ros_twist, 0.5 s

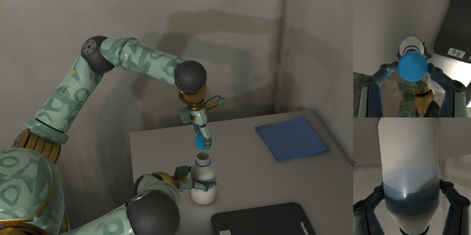R 440 119 66, 78 49 -39, -53 85 1, 54, tips 0 -33 96, 0 32 97. L 441 119 182, 14 3 -99, 23 -97 0, 31, tips 0 22 96, 0 -20 97. Camera 304 -629 799, 9 80 -59, 99 -14 -5

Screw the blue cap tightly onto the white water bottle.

right_twist: {linear: {x: 0.000, y: 0.000, z: 0.000}, angular: {x: 0.00, y: 0.00, z: 0.00}}
right_gripper: {position: 0.039}
right_thumb: {thumb_x: 0.000, thumb_y: 0.000, thumb_z: 0.000}
right_index: {index_x: 0.000, index_y: 0.000, index_z: 0.000}
left_twist: {linear: {x: 0.000, y: -0.001, z: -0.021}, angular: {x: 0.00, y: 0.00, z: 0.00}}
left_gripper: {position: 0.016}
left_thumb: {thumb_x: 0.000, thumb_y: 0.000, thumb_z: 0.000}
left_index: {index_x: 0.000, index_y: 0.000, index_z: 0.000}
